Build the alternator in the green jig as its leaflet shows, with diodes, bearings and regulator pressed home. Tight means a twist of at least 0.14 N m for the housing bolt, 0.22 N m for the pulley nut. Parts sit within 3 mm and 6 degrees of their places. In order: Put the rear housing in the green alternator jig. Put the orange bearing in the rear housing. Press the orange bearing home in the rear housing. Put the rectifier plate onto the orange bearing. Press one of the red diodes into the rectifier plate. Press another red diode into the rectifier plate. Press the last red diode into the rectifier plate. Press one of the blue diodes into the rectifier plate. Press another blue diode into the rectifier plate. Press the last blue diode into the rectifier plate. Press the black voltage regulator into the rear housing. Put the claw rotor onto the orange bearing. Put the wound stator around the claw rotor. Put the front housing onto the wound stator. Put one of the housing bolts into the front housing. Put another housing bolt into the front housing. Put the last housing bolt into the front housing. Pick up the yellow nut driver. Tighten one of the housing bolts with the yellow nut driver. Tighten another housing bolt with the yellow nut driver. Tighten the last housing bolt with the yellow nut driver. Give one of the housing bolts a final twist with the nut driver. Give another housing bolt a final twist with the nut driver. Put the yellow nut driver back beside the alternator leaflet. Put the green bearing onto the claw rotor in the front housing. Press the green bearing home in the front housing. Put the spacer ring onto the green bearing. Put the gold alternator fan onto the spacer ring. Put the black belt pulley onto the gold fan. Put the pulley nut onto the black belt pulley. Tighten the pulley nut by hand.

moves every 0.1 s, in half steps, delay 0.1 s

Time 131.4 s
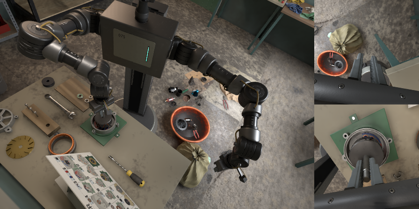C554 R470715377500600499427500431015e416619390 L624730316499600500403499475016e634640373

R500504503500500500500
R498504501
R497500500
R498488501
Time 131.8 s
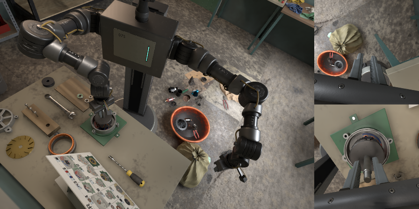C554 R469715377500600500427500431027e416619390 L624730316499600500403499475016e634640373

R500474503
R501448502
R500428500
R499418498
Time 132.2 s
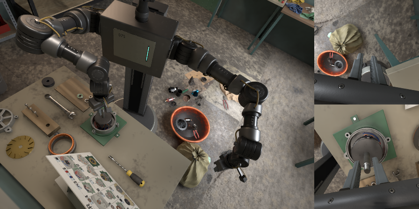C554 R470704377500600499427499431027e415612392 L624730316499600500403499475016e634640373

R496426498500502500537
R483450487500508500500
R469482475500514500500
R450512459500522500500
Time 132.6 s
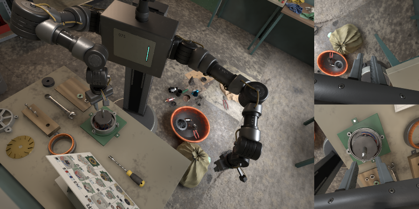C554 R467695375500600499424499435052e412605396 L624730317499600500403499475016e634640373

R433532445500528500500
R421542436500532500500
R419542433500534500500
R419544433500536500500e472536498
